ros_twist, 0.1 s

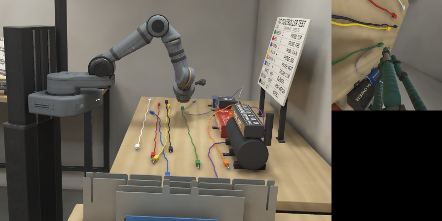R 441 449 932, -26 83 -50, -90 -2 43, 28. Base. Camera 1033 -1457 1347, -33 92 -23, 94 34 3

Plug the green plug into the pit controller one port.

twist: {linear: {x: -0.016, y: 0.022, z: -0.062}, angular: {x: 0.00, y: 0.00, z: 0.00}}
gripper: {position: 0.028}
cmd_vel: {linear: {x: 0.000, y: 0.000}, angular: {z: 0.00}}
